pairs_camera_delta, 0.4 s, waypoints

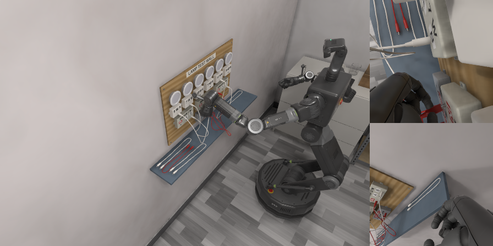R 762 -290 1938, -69 55 -46, -65 -19 74, 9, tips 18 30 107, 18 64 108, 7 43 74, -10 41 66, -22 39 60. L 135 -94 1692, 11 -18 98, 27 -94 -21, 0, tips 18 -36 106, 19 -56 107, 7 -45 63, -10 -43 55, -22 -42 51. Base. Camera 2149, -5 -73 -68

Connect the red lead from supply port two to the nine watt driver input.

R: position x=+0 y=+0 z=+0 rotation rx=+0.1 ry=+0.0 rz=-0.1 grip=-1 thumb thumb_x=+0 thumb_y=+1 thumb_z=-1 index index_x=+0 index_y=+1 index_z=+0 middle middle_x=+0 middle_y=+0 middle_z=-1 ring ring_x=+0 ring_y=+0 ring_z=-1 little little_x=+0 little_y=+0 little_z=+0 | L: position x=-5 y=+0 z=-4 rotation rx=+0.3 ry=-3.0 rz=-2.0 grip=+1 thumb thumb_x=+4 thumb_y=-19 thumb_z=-12 index index_x=+5 index_y=+17 index_z=-13 middle middle_x=+0 middle_y=+1 middle_z=+0 ring ring_x=+0 ring_y=-1 ring_z=+0 little little_x=+0 little_y=-1 little_z=-1 | base forward=+0 left=+0 turn_left=+0.0
